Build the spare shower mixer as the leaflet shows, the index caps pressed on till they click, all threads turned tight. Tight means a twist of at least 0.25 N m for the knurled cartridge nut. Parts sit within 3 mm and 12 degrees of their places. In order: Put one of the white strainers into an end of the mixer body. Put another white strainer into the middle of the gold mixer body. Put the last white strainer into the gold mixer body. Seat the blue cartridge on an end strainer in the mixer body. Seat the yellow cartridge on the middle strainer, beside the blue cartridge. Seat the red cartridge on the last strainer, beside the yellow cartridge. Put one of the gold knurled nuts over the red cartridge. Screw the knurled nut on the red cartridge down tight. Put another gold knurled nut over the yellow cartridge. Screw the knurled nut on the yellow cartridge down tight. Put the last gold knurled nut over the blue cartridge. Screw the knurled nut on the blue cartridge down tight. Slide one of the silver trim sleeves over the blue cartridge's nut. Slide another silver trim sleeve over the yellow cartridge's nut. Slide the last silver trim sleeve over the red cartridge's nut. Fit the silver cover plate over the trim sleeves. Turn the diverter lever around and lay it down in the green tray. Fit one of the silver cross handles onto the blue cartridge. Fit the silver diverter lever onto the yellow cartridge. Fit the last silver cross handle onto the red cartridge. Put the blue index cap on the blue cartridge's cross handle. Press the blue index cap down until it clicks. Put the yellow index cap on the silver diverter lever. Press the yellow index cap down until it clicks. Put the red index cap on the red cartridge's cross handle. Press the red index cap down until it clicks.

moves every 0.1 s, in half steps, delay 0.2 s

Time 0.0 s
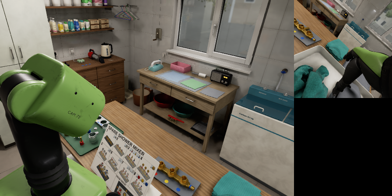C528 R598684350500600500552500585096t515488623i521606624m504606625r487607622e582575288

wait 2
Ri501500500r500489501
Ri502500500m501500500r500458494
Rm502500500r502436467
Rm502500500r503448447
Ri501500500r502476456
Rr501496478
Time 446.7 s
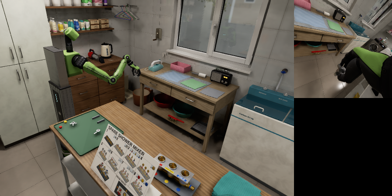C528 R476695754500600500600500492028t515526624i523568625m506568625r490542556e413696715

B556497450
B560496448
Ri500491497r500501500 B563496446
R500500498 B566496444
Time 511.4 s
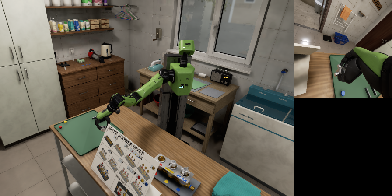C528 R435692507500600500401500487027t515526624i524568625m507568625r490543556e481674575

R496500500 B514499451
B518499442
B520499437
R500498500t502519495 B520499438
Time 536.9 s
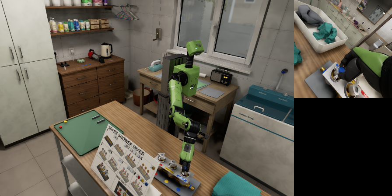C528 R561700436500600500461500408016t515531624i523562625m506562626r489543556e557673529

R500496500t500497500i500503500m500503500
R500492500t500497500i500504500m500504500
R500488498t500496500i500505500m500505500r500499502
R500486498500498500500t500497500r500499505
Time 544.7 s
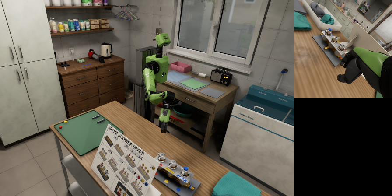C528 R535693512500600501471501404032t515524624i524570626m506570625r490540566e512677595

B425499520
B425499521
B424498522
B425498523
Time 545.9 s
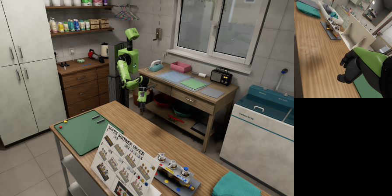C528 R497693574500600501490501401032t515524624i524570626m506570625r490540566e458677651

R500500498 B443499517
B446499515
B450499514
B453499513
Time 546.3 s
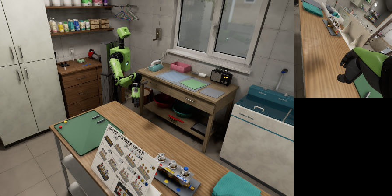C528 R484693590500600501495501400032t515524624i524570626m506570625r490540566e442677664

B457499512
B461499510
B466499509
B470500507
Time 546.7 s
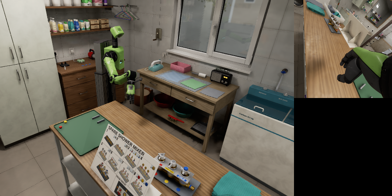C528 R474693602500600501500501400032t515524624i524570626m506570625r490540566e428677675

B475500506
B480500506
B484500506
B489500504
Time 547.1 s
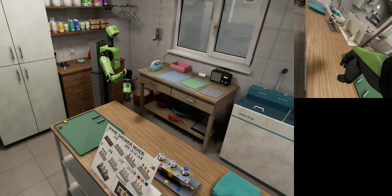C528 R466693609500600501502501400032t515524624i524570626m506570625r490540566e419677681

B494500503
B498500500
B502500493
B505500481
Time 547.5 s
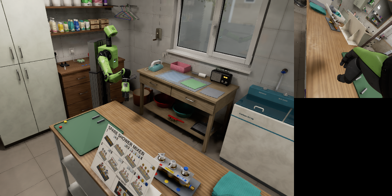C528 R463693612500600501503501400032t515524624i524570626m506570625r490540566e415677683

R498500500 B507499468
B509499457
R496500498 B512499447
B514499439
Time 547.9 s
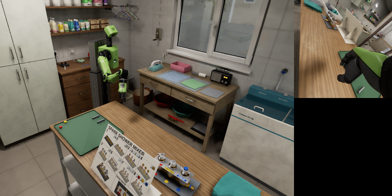C528 R454693607499600501497501400032t515524624i524570626m506570625r490540566e410677681

R500500498 B515499433
B516499428
B517499424
B517498423
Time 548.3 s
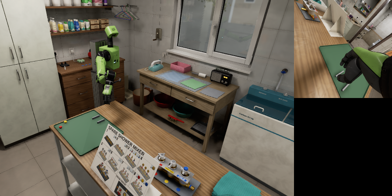C528 R423693594499600501479501402032t515524624i524570626m506570625r490540566e393677675

B517498423
B516498428
B515499432
B513499438
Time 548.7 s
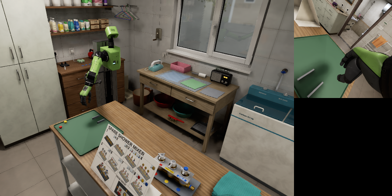C528 R380693587500600501457501410032t515524624i524570626m506570625r490540566e369676672

B512499445
B510499454
B507499465
R504500502 B505499477
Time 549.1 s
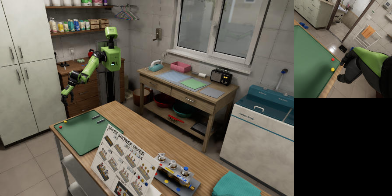C528 R345693588500600501441501419032t515524624i524570626m506570625r490540566e351676674

R504498502 B503499488
R504500500 B507499496
B519499499
B534499502
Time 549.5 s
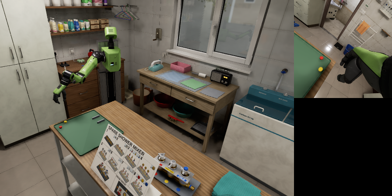C528 R331693591500600501435501424032t515524624i524570626m506570625r490540566e344676676

B542500506
B539500507
B528500505
B513500504
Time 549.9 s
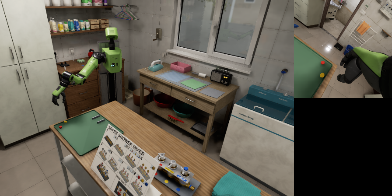C528 R335693580500600501434501425032t515524624i524570626m506570625r490540566e348677665

hold
hold
hold
hold
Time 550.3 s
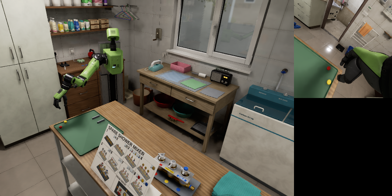C528 R340693572500600501435501424032t515524624i524570626m506570625r490540566e352677658

hold
hold
hold
hold
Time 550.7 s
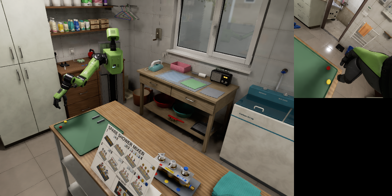C528 R340693573500600501435501424032t515524624i524570626m506570625r490540566e352677658

hold
R500514510500506500500
R498530518500512500500
R498552514500512500500
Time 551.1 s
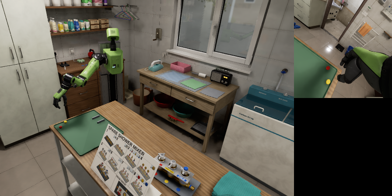C528 R339693573500600501435501424032t515524624i524570626m506570625r490540566e352677658

R498570504500508500500
R500586500500504500500
R502592500500504500500
R502590500
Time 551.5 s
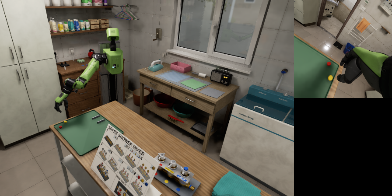C528 R339706575500600501429501430032t515524624i524570626m506570625r490540566e350683661

R500582500498500500500
R500568502498498500500
R500552502500496500500
R502532500
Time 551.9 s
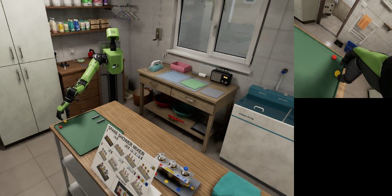C528 R339724575500600500428500430032t515524624i524570626m506570625r490540566e351690665

R502518500
R502510500
R500504500
hold
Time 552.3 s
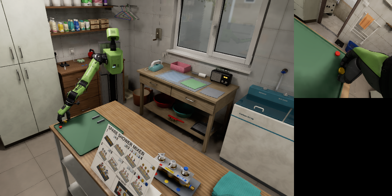C528 R339731575500600501429501429032t515524624i524570626m506570625r490540566e351692667

hold
Rt500503500i500498500m500498500
R500496500t500508499i500496499m500496499r500501499
Rt500505500i500495500m500495500r500501500
Rt500504500i500495500m500495500
Rt500502500m500496500r500500501
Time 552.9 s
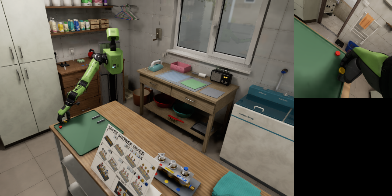C528 R339731575500600501429501429027t515526624i524568625m506568625r490540566e351693667

Rt500503500i500495500m500495500
Rt500499500i500495500m500499500
Ri500495500
Rt500503499i500499499m500498499
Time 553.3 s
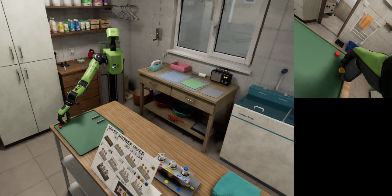C528 R339731575500600501429501429019t515530624i524563625m506563625r490540566e351692667

Rt501511498i499498499m500495499r500500498
Rt501513497i499498499m500494498r500500497
R500498500t501509498m500496498
R500486500t500509498i499495499m499495498r500500497
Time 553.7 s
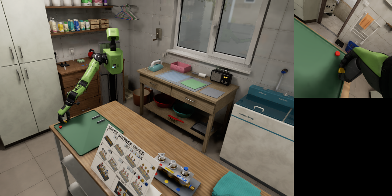C528 R339731575500600501429501429018t515529624i524561625m506562625r490540566e351692667

R500472500500502500500r500500497
R500456500t500509497i499495498
R502440500500502500500t500510497r500500497
R502424500m500495498
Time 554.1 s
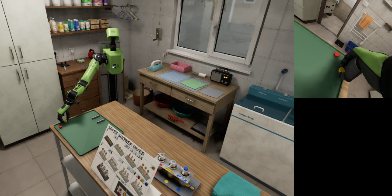C528 R339728575500600501429501430016t515531624i523562626m506562625r490540562e351692666

R500412502r500501497
R498404500500498500500m500494498
R500408500500496500500t501511497r500501498
R498416498500494500500r500501498
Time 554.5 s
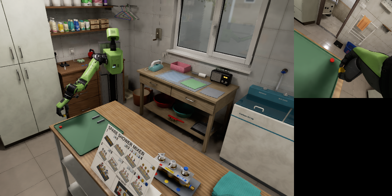C528 R339713575500600500428500430016t515531624i523561625m506562625r490541559e350687663

R496428494500492500500i499495499
R488456484500490500500m500494497r500501499
R482482474500490500500t500512496i499494498
R486496480
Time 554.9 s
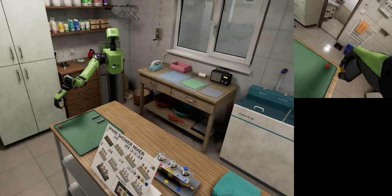C528 R339694575500600500431500427016t516531624i523562625m506562625r490542556e351678659

hold
R500500500t500513496m500493497
hold
B500500501
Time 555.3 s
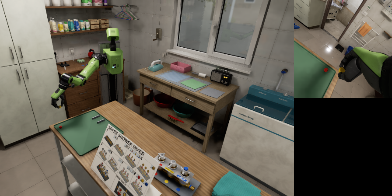C528 R336692571500600501435501424016t515531624i523561625m506562625r490543556e351674657

B497500509
B493500523
R504498502500498502500 B488500539
R506498502 B484499552
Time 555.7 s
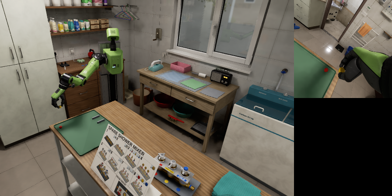C528 R337692570500600500435500424016t515531624i523561625m506562625r490543556e352674657

B480499562
R502500502500500500500 B478499567
B478499569
R500498500 B479499568
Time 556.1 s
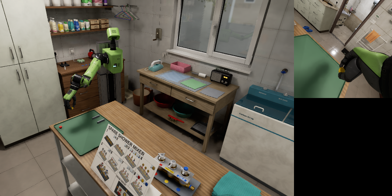C528 R365692568500600500448500414016t515531624i523561625m506562625r490543556e366674656

B480499562
B483499552
R498500500 B488499538
B494500522
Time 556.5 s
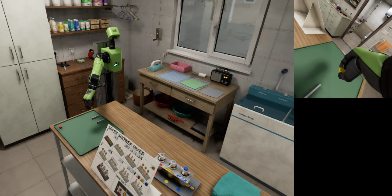C528 R401692572500600500467500406016t515531624i523561625m506562625r490543556e384674658

R498502498 B499500510
R498502496 B503500511
B508500524
R506498502 B513500540
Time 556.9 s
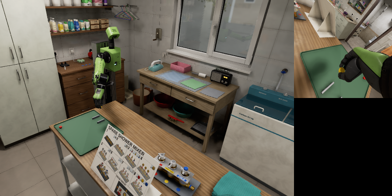C528 R414692575500600500474500403016t515531624i523561625m506562625r490543556e391675659

B516501553
B519501563
R502500502 B522501569
B523501572
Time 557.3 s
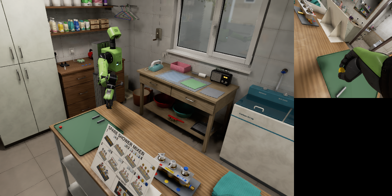C528 R440692575500600500484500401016t515531624i523561625m506562625r490543556e409674657

B523502575
R502500502 B523502574
B521501568
B518501558
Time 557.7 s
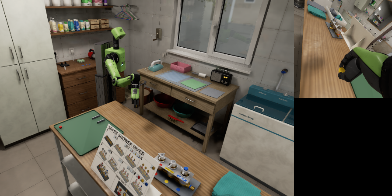C528 R492692584500600500506500400016t515531624i523561625m506562625r490543556e443674657

R496498498 B515501549
R496498498 B512501536
R498498498 B507500521
B503500507
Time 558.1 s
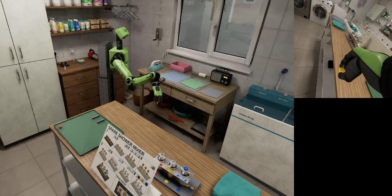C528 R533692600500600500524500403016t515531624i523561625m506562625r490543556e472675663

R494496498 B504500498
B508500493
Rt499513496 B514500491
R506504500 B520500489
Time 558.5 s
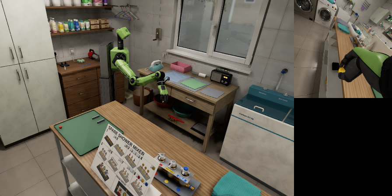C528 R541692604500600500527500404016t515531624i523561625m506562625r490543556e478674665

B525500486
B529500482
B534499479
R500500500 B540499477
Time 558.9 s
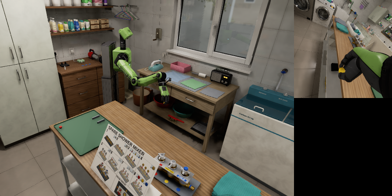C528 R544692598500600500524500403016t514531624i523561625m506562625r490543556e482674661

R500502498500502500500 B544499476
R502502500 B548499474
R500500500 B552499470
B556498467
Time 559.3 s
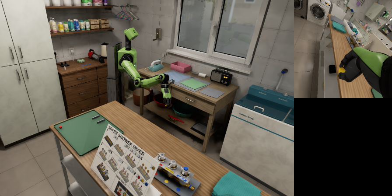C528 R548692587500600500517500401016t514531624i523561625m506562625r490543556e491674654

B560498465
B563498465
B565498463
B567498461
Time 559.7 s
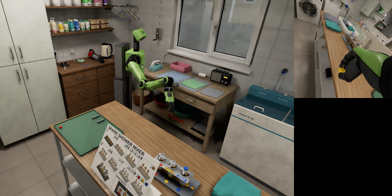C528 R552692571500600500507500400016t514531624i523561625m506562625r490543556e502674643

B570497460
B572497458
R500502498 B574497459
Rt501512497 B574497459
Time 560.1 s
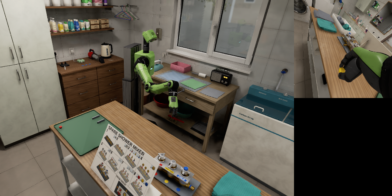C528 R556692550500600500495500400016t514531624i523561625m506562625r490543556e515674628

B575497457
B574497458
B574497459
B574497458
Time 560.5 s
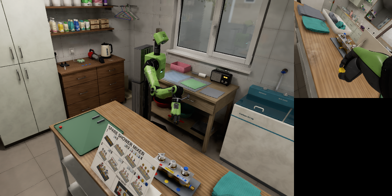C528 R558692527500600500482500402016t514531624i523561625m506562625r490543556e527674609

B573497459
B572497459
B570497460
B567497462
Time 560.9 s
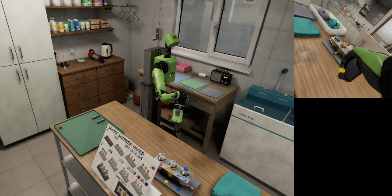C528 R556692504500600500470500405016t514531624i523561625m506562625r490543556e536674590

B565497464
B562498466
B559498468
B556498469
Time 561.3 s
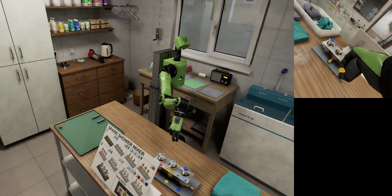C528 R552692484500600500458500409016t515531624i523561625m506562625r490543556e543674571

B552498471
B547498474
R500498502 B543499476
B539499479
